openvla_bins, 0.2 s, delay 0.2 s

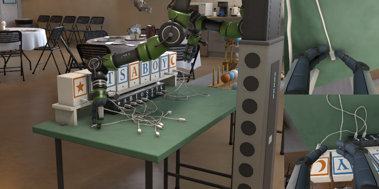R 260 -198 2226, -21 91 36, -53 20 -82, 22, tips 0 -20 145, 12 19 146, -12 19 146. L -184 119 1670, -9 96 28, 29 29 -91, 25, tips 0 22 145, 12 -20 147, -12 -20 147. Base. Camera 1328, -1 -97 -24

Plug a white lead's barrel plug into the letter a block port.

128 128 128 128 128 128 44 128 128 128 128 128 128 128 128 128 128 128 128 128 128 128 27 128 127 128 128 129 128 128 129 128 128 128 128
